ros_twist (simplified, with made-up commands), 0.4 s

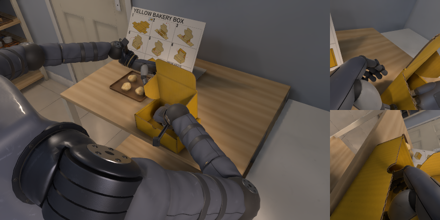R 543 -9 799, 45 -4 -89, 15 99 3, 50, tips 16 14 124, 21 78 126, 4 80 125, -12 81 121, -27 82 109. L 612 82 915, -43 -69 -58, -86 51 2, 62, tips 12 -8 124, 21 -85 125, 4 -85 126, -12 -86 121, -27 -88 109. Base. Camera -24 -417 1500, 60 45 -66, 56 -82 -5

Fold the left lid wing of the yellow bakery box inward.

right_twist: {linear: {x: 0.000, y: 0.000, z: 0.000}, angular: {x: 0.00, y: 0.00, z: 0.00}}
right_gripper: {position: 0.057}
right_thumb: {thumb_x: -0.003, thumb_y: -0.002, thumb_z: 0.000}
right_index: {index_x: 0.000, index_y: 0.003, index_z: -0.002}
right_middle: {middle_x: 0.000, middle_y: 0.000, middle_z: 0.000}
right_ring: {ring_x: 0.000, ring_y: 0.000, ring_z: 0.000}
right_little: {little_x: 0.000, little_y: 0.000, little_z: 0.000}
left_twist: {linear: {x: -0.014, y: -0.055, z: 0.011}, angular: {x: -0.23, y: 0.18, z: 0.00}}
left_gripper: {position: 0.036}
left_thumb: {thumb_x: 0.001, thumb_y: -0.041, thumb_z: -0.006}
left_index: {index_x: -0.003, index_y: 0.016, index_z: -0.002}
left_middle: {middle_x: 0.000, middle_y: 0.008, middle_z: -0.002}
left_ring: {ring_x: 0.000, ring_y: 0.010, ring_z: 0.000}
left_little: {little_x: 0.000, little_y: 0.010, little_z: -0.001}
cmd_vel: {linear: {x: 0.000, y: 0.000}, angular: {z: 0.000}}
